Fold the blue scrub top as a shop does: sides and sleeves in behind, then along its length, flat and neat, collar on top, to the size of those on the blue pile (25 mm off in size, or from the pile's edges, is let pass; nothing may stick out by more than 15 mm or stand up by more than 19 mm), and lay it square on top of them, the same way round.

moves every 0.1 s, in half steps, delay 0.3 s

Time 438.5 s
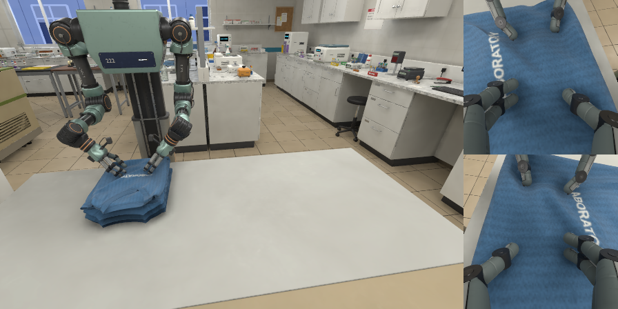C529 R378631461564576509528488405060t500461645i512538647m488539647e330579533 L409631465436576492500511599059t500538645i512462646m488461647e434579548

R497476505 L499472506
R496464511m500498500 L500462510
R494462517 L498462518
R491470523m500499500 L497470524
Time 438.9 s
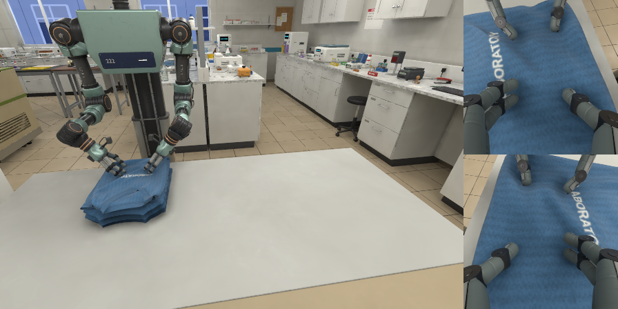C529 R378630461564576509528489405060t500461645i512538647m488539646e330579534 L409630465436576492500510599060t500539646i512462646m488462647e434579548

R489482524m500501500 L498482528t500499499
R489492526m500501500 L498490528
R489498524 L499498526
R490502518 L500504520
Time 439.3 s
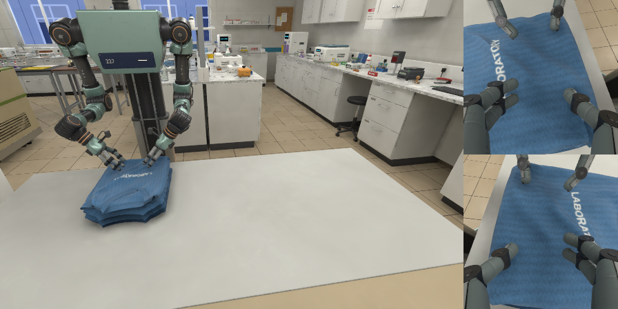C529 R377624464564576510528489405060t500461645i512538647m488537647e330579537 L409623468436577492500510599061t500540646i512462646m488462647e433579551

R494508511 L502510513
R499514506 L501514506
R502522502 L500520502
R500526502 L500524502
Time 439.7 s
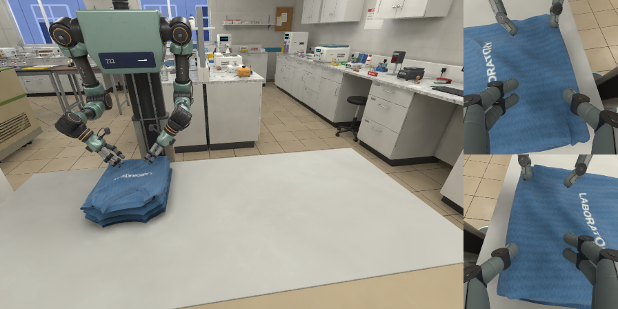C529 R374623468564576510528489405060t500461645i512538647m488538646e327578541 L408623473436576492500510599060t500539645i512462646m488462647e432578556

R500526500 L500526502
R500526502 L500526500
R500522502 L500524500
R500518502 L500518502t500500501
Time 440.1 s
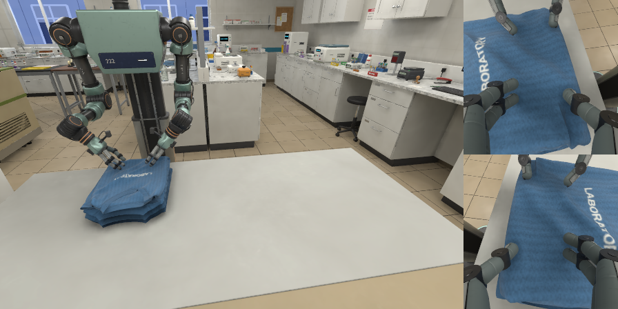C529 R374627469564576510528489405060t500461645i512538647m488538646e327578541 L408627474436576492500510599060t500539645i512462646m488462647e433578557

R500512502 L502510502t500501501m500499500
Rt500499501 L502508502
hold
hold
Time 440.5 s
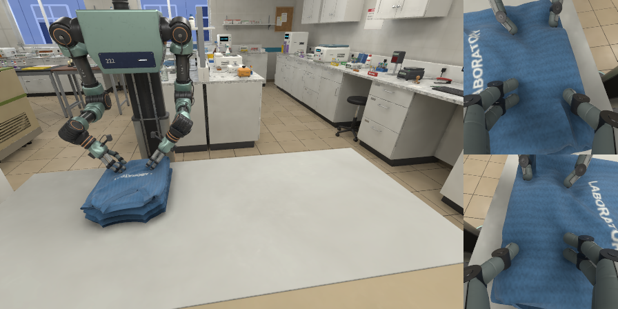C529 R374631468564576510528489405059t500461645i512538647m488538646e326578541 L408631474436576492500511599059t500539645i512462646m488463646e433578556

R498506500 L502504500
R496500499500502502500 L504498501
R495492497499502504500t500498502m500499501 L506490499501500496500
R493484495499500506500t500498501 L509482498501500494500
R491474492498500508500 L509472496502498492500t500501500m500500501
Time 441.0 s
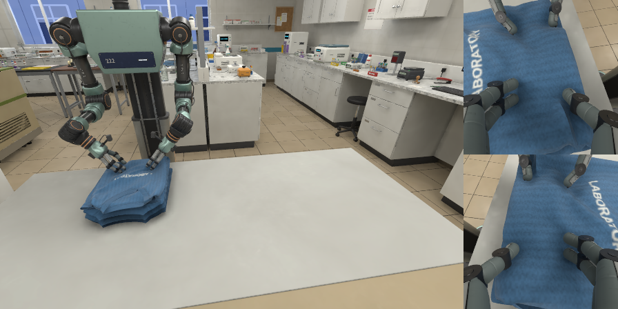C529 R374631469564576510528489405059t500462645i512538647m488539646e326578540 L408631474436576491500511599059t500538646i512462646m488462646e434578556

R489466492498500508500 L511466494502498492500
R487462491498500508500 L514462493502500492500
R486464489498500508500t500501499m500500499 L516464493502500492500t500499500m500501500
R485466485498502508500 L518464491500500492500
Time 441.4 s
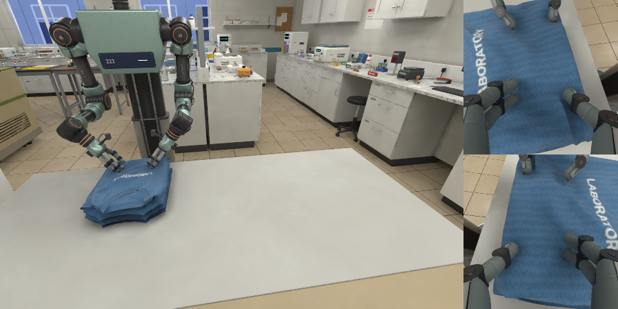C529 R373628467561578510528490404061t500460646i512538647m488538647e327578540 L410628473439578492500510599061t500540646i512462646m488461647e433578556

R485468485498502508500 L518468489500500492500
R483468482498500508500 L521468486502500492500
R483470482498500508500 L521470486502498492500
R482470480498500508500 L523470486502498492500
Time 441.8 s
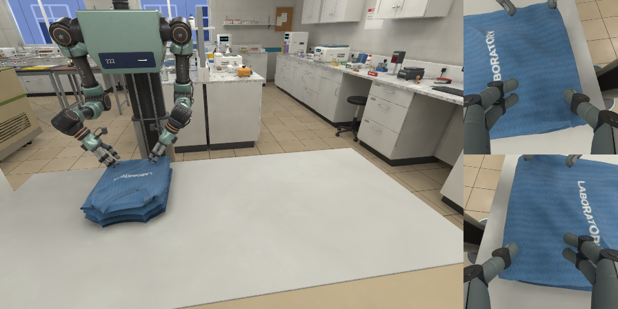C529 R370621465557582508528491404060t500461646i512538647m488537647e327578538 L413621471443582492500509600060t500539646i512462646m488462647e433578554

R480470480498500508500 L524472484502500492500
R478472477498500508500 L526472483502500492500
R480474476499502506500 L526474483500500492500
R479476473498502508500 L526476481500500492500
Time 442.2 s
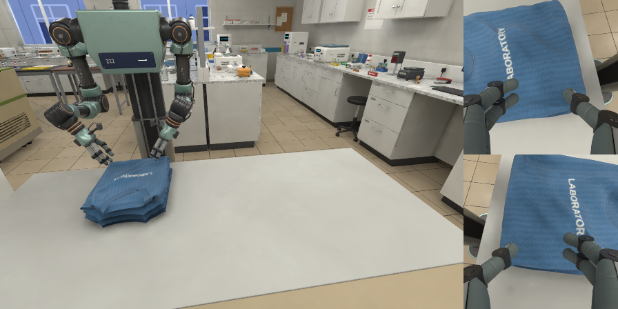C529 R367615461552585507528491404060t500461645i512538647m488538646e326579534 L418615468448585492499509600060t500539646i512462646m488462647e435579550

R478478475498500508500 L526478481501500494500
R480482478499500506500 L524480482501498494500
R484486480499500504500 L521486486
R487488485499500504500 L514490491501500496500
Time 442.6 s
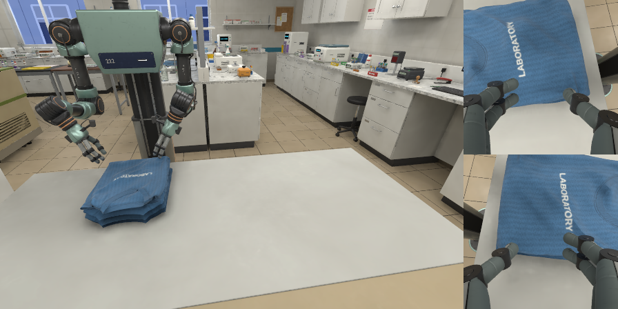C529 R362610455548588506528492404060t500461645i512538647m488538646e323580528 L423610464453588493500508600060t500539646i512462646m488462647e439580544

R491492492 L511492494
R496496497 L506494499498500498500
hold
hold
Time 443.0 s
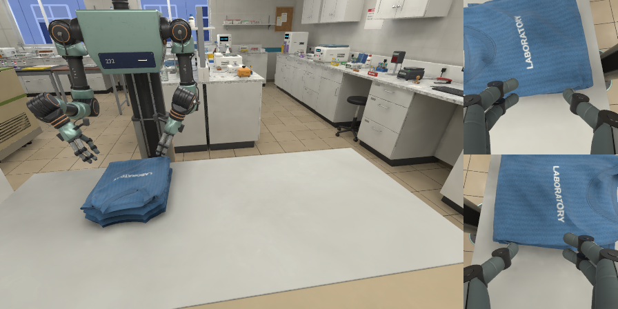C529 R358607451545589506528492404060t500461645i512538647m488538646e320579522 L428607460456589493500507600060t500539646i512462646m488462647e444580539

R500498502
L498500500
R503500496500500502500 L499502496
R508504491 L498504491
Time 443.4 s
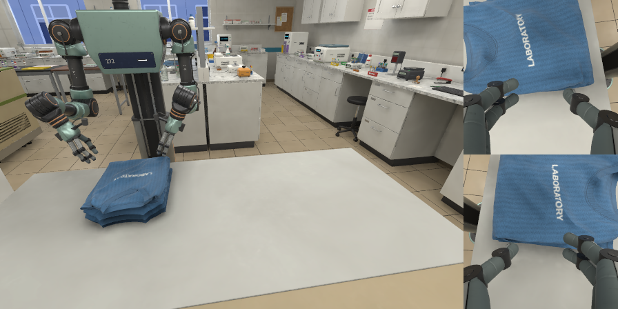C529 R358607450544590506528492404060t500461645i512538647m488538646e319579521 L429606460456590493500508600060t500539646i512462646m488462647e444580539

R514508482 L495508483500500498500
R517510475500500502500 L495510475
R523514468 L493512466500500498500
R525516466500502502500 L493516464500500498500
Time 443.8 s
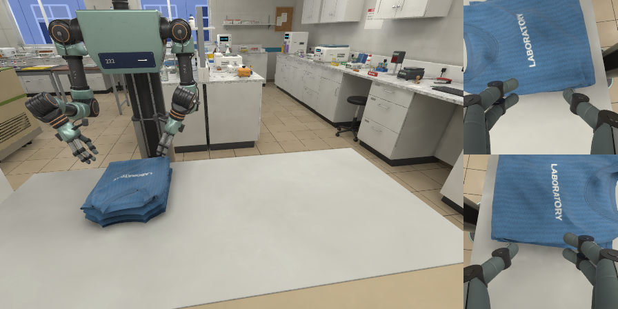C529 R359607449544590506528492404060t500461645i512538647m488538646e321579520 L428607459457590493500508600060t500539646i512462646m488462647e444580538

R527516465499502504500 L491518462501500496500
R526516462 L491516462
R526516462497500504500 L491516462499500496500
R526516462 L491516462
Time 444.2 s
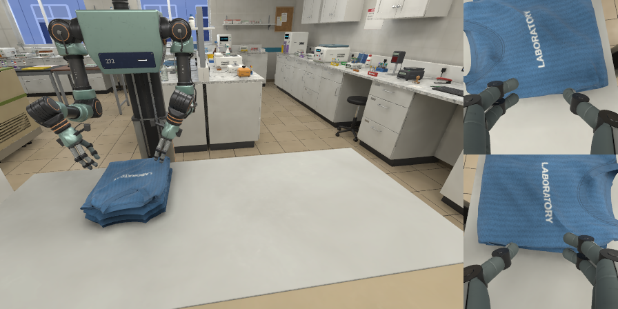C529 R363610443543590506528493404060t500461645i512538647m488538646e328579515 L427610452458590493500507600060t500539646i512462646m488462647e440579532

R528516463 L490516459
R528516463500500502500 L491516462500498498500
R526518462499500504500 L492516460501498496500
R526516462 L491516462
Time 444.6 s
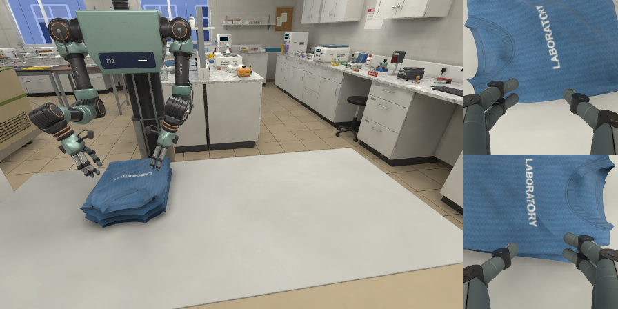C529 R368614435540591505528493404060t500461645i512538647m488538646e334577509 L426614444460591494500507600060t500539646i512462646m488462647e437578525

R523514466 L493516466498500498500
R520512471500500502500 L493512472498500498500
R515508478 L494508478
R511506488498502502500 L496506487
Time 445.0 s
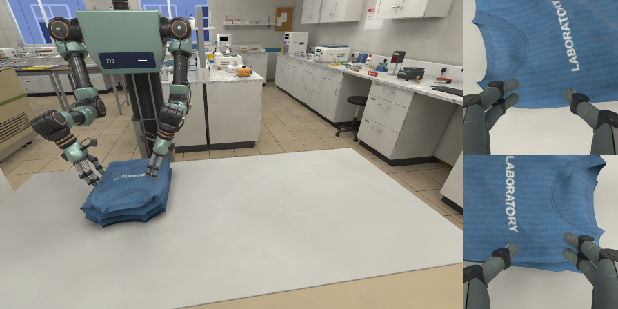C529 R374618426539592505528493404060t500461645i512538647m488538646e339575502 L424617436461592494500506600060t500539646i512462646m488462647e435576517

R505506495498502502500 L499506494
R502510502 L500510500
R500516502 L502516502
R498522502 L501524504
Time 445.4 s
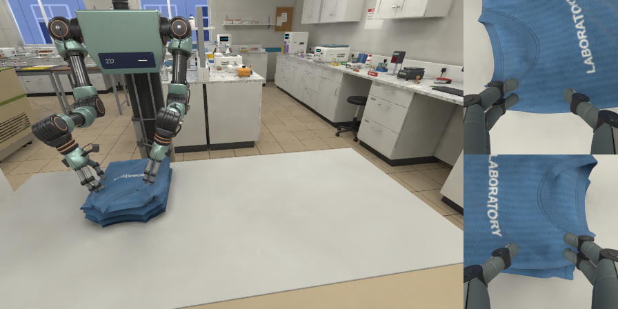C529 R377620421538592504528493404060t500461645i512538647m488538646e341573497 L423620430462592494500507600060t500539646i512462646m488462647e435574513

R498526502 L500526502
R500526502 L500526502
R499526504 L500526502
R499524504 L499524504
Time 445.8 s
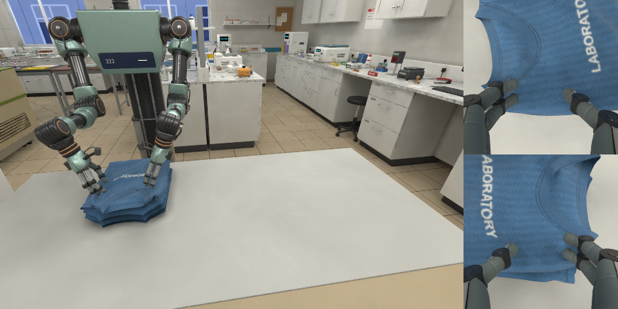C529 R378624421537593504528493404060t500461645i512538647m488538646e341573497 L423623430462592494500507600060t500539646i512462646m488462647e435574513

R500520502 L500518502
R500514502 L500514502
hold
R500504502m500501501 Lm500500499
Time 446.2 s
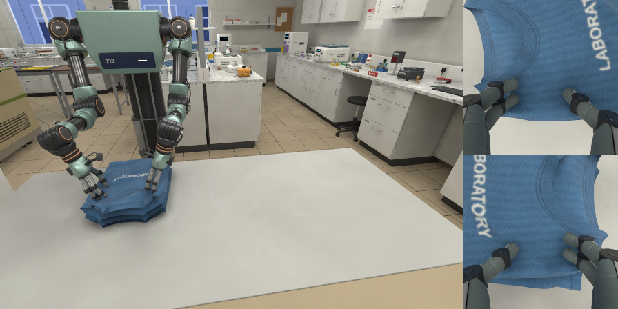C529 R377629421537593504528493404060t500461645i512538647m488538646e340573497 L423629430462592494500507600060t500539646i512462646m488462647e436574513

L500502500
R498504502 Lt500501499
R496504501 L498502498
R496504499 L497502495m500499500
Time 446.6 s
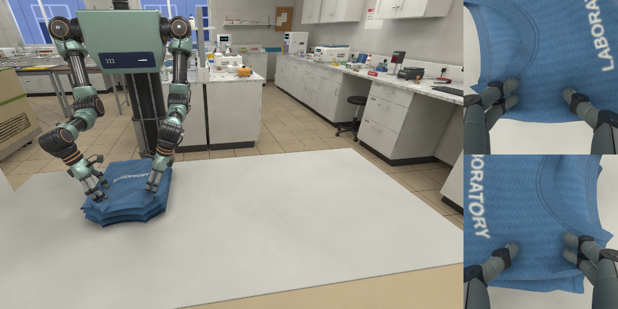C529 R377631421538593504528493404060t500461645i512538647m488538646e340573497 L423631430462592493500507600059t500539646i512462646m488462647e436574513

R494504499 L495500493
R491504496 L496500491m500499501
R489504496 L496500491t500499501
R489504496 L496500489m500498501
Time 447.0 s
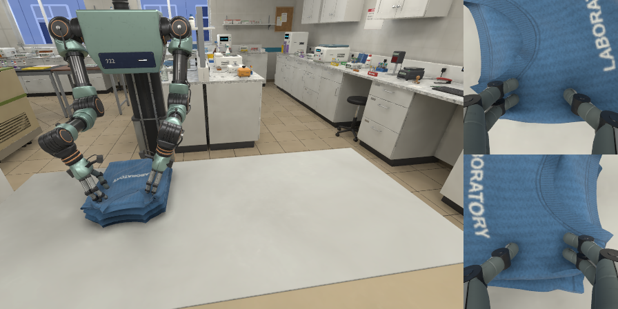C529 R377631421538593504528493404060t500461645i512538647m488538647e340573497 L423631430462592494500507600060t500540645i512462646m488463646e436574512

R489504496 L494500489t500498501
R489504496 L494500491
R489504496t500501501m500502500 L494500491t500497500
R489504496 L494500491
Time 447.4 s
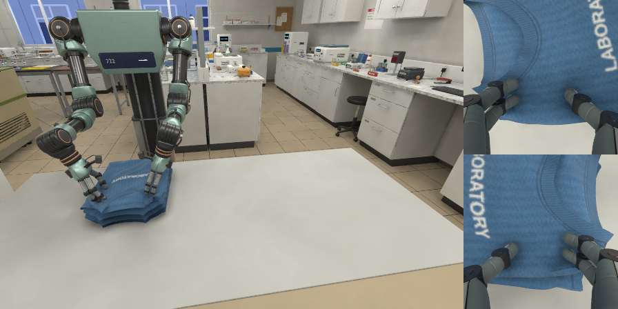C529 R376631420538592504528493404060t500460645i512538647m488537647e339573496 L422631428462592494500507600061t500541645i512462646m488463646e436573511

R489504496 L494500489t500496499m500498500
R489504496 L494500489
R487504495t500501500 L494500489t500496500
R487504495 L496500491
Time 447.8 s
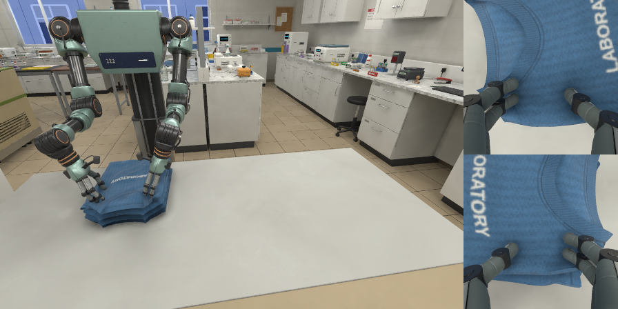C529 R375631419538592504527493404060t500460646i512538647m488538647e338573495 L422631426462592494500507600061t500541646i512462646m488462647e436572509

R489504496 L496498491
R490504498
R490504498 L497500495
Rt500501499 L497500495t500498500m500500501
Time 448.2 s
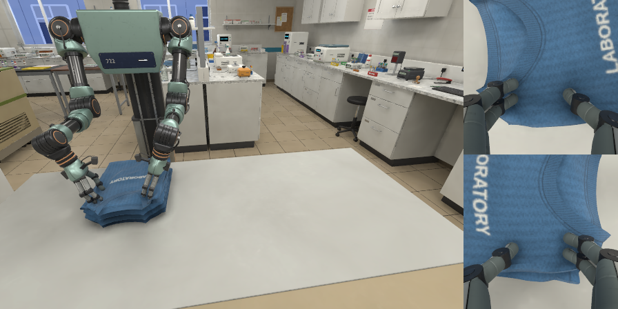C529 R374631419538592504527493404060t500461646i512538647m488538647e337573494 L421631425462592494500506600060t500539645i512462646m488461647e436572507

Lm500501500
Lm500501500
hold
Lt500499500
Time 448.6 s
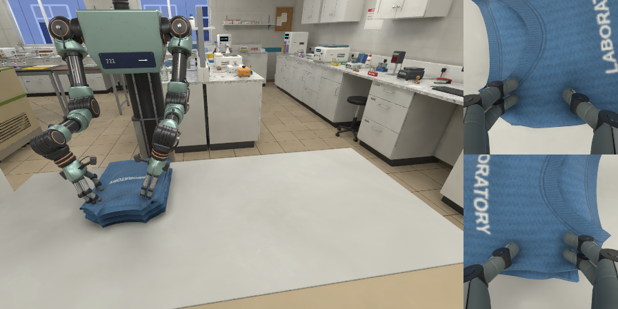C529 R373631418538592504527493404060t500461646i512538647m488538647e336572494 L421631423462592494500507600060t500539646i512462646m488461647e435571506

hold
hold
hold
Rt500500501m500502501
hold
hold
Rm500502500
hold
hold
Lt500499499
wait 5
Lt500499501
Rt500500499
hold
hold
hold
hold
Rt500499501 Lt500499500
Lt500500499
hold
hold
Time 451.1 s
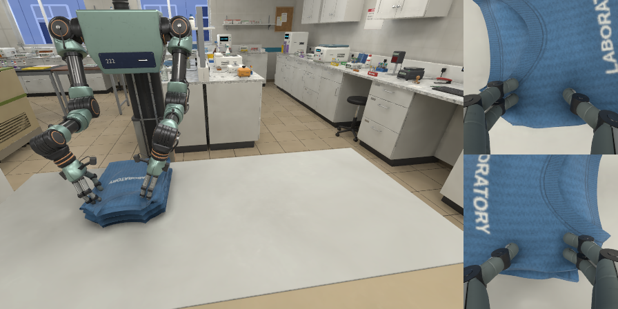C529 R373631418538592504528493404060t500461645i512538647m488538647e336573494 L420631423462592494500507600060t500539645i512462646m488462647e435571506

hold
Lt500500501
L500500502
hold
hold
L500500502500500498500
hold
L498500500
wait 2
Rt500500501
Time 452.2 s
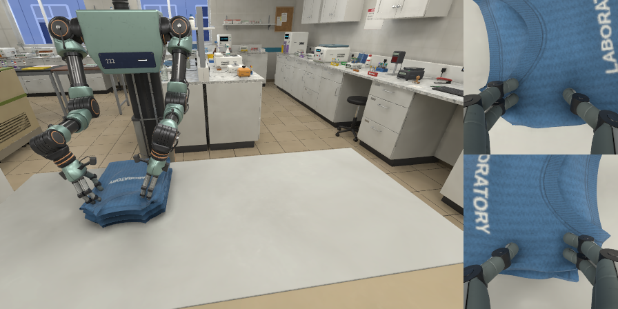C529 R373631418538592504527493404060t500461645i512538647m488538647e336572494 L421631423463593494500506600060t500539646i512462646m488462647e435571506

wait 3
Rt500500499
hold
hold
R494504501
R494504501500502500500 L498500502500502500500
R492504500500504500500
R492504500500504502500m500502500 L496500499498504500500
R490504500500504502500 L496500499498504500500t500500499
R490504500500506502500 L494500499500504500500
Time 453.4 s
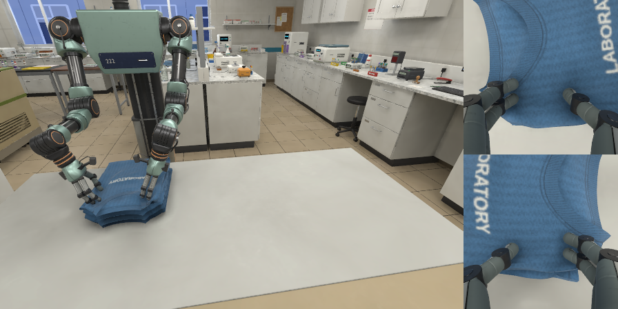C529 R373631418538592504527493404060t500461645i512538647m488538647e336573494 L420631423463593494500506600060t500539646i512462646m488462647e435571506

R490504500t500499501 L494500499500504500500
R490504500500504500500 L494500499500504500500
R490502500500504500500
L496498499498502500500
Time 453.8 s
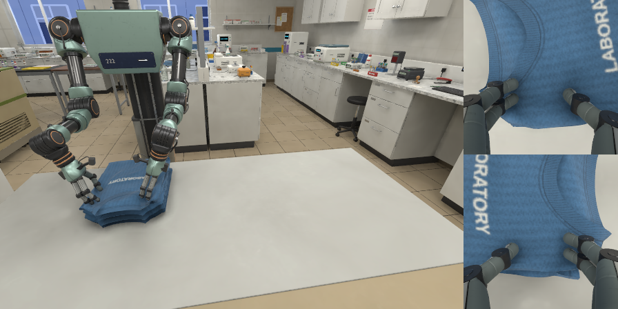C529 R372631418538592503524493403060t500461645i512538647m488539646e336573494 L420631423463593495502506600060t500539645i512462646m488462647e435570505

R491506502500502502500 L496500501t500500501m500501499
R494508501m500500501 L498502502
R494508501 L498504502m500500499
R494510501 L498506500m500499501
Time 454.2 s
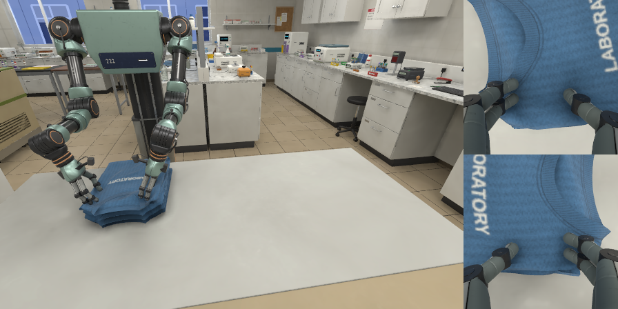C529 R371631418538592502522493403061t500461646i512538647m488539646e335573495 L420631423463593496504506600060t500540645i512462646m488462647e435570504

hold
L498504500500500500500
hold
Lt500499501
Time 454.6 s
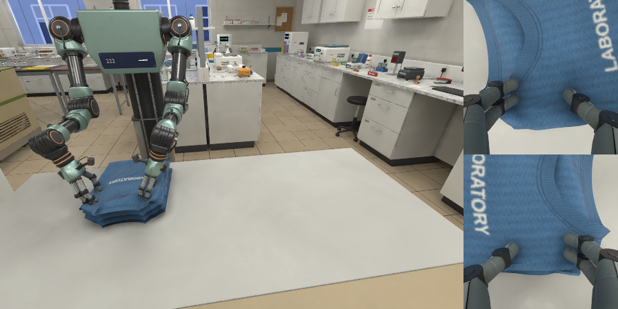C529 R371631418538592502521493402061t500461646i512538647m488539647e335573495 L420631423463593495505507600060t500539645i512462646m488462646e435570504

R493506503 L498500502
R493502503t500500499m500499500 L498496502
R493494503 L496490501m500500499
R493486503 L498482502
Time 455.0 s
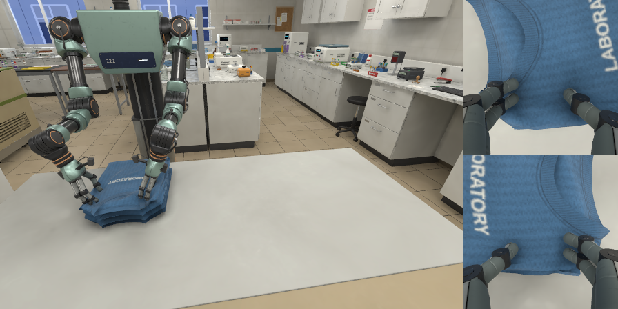C529 R371631417538592502521493402061t500460646i512538647m488538647e335573495 L420631423463593496505506600061t500540646i512462646m488462647e435570504

R496478501 L498476502
R497474504 L500474502t500500499
R500472502t500500501 L500474502
R502474502 L500474502
